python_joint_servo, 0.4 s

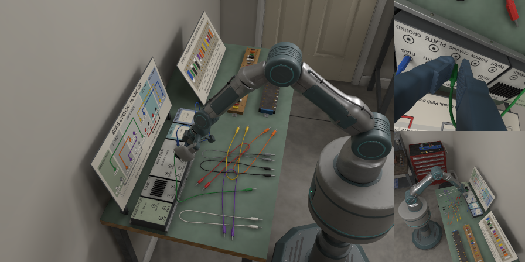R joints -5 46 98 25 14 -30, 698 82 90, 38 13 -91, -21 98 5, 10. Torso joints 267. Base. Camera 252 995 1328, 26 -63 -73, -94 -33 -5
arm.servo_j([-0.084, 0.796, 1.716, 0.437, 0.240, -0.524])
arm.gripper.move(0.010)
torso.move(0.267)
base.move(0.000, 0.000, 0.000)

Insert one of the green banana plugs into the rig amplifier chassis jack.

arm.servo_j([-0.084, 0.829, 1.709, 0.486, 0.217, -0.574])
arm.gripper.move(0.000)
